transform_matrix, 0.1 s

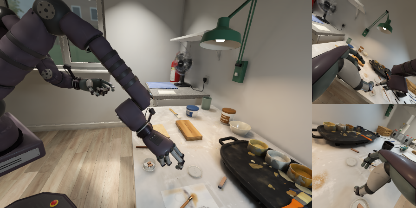R 436 -660 60, 32 -14 -94, -10 -99 12, 67, tips 15 1 140, 24 82 141, 6 83 141, -9 32 70, -22 32 62. L 438 -292 265, -10 -96 -27, -99 14 -10, 41, tips 15 -3 139, 15 -82 140, 7 -35 80, -9 -32 70, -22 -32 63. Camera 30 -852 458, 78 51 -35, 56 -83 4
right matrix: 0.943 -0.096 0.318 0.436 -0.051 -0.988 -0.145 -0.660 0.328 0.120 -0.937 0.060; gripper: 0.067; thumb: 0.015 0.001 0.140; index: 0.024 0.082 0.141; middle: 0.006 0.083 0.141; ring: -0.009 0.032 0.070; little: -0.022 0.032 0.062
left matrix: -0.130 -0.986 -0.105 0.438 -0.255 0.135 -0.957 -0.292 0.958 -0.098 -0.269 0.265; gripper: 0.041; thumb: 0.015 -0.003 0.139; index: 0.015 -0.082 0.140; middle: 0.007 -0.035 0.080; ring: -0.009 -0.032 0.070; little: -0.022 -0.032 0.063

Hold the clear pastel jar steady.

right matrix: 0.946 0.238 0.221 0.449 0.257 -0.965 -0.057 -0.699 0.200 0.110 -0.974 0.062; gripper: 0.066; index: 0.024 0.083 0.141
left matrix: -0.180 -0.960 -0.214 0.440 -0.325 0.264 -0.908 -0.342 0.928 -0.094 -0.360 0.218; thumb: 0.015 -0.002 0.139
